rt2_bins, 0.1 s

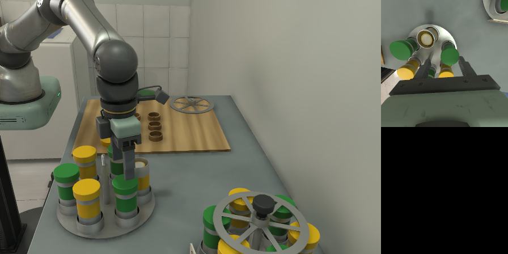R 424 -570 998, 1 0 -100, 36 -93 1, 70. Base. Camera 469 -1188 1414, 14 87 -47, 99 -13 5

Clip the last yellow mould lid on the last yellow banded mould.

0 125 142 131 128 128 128 93 128 128 128
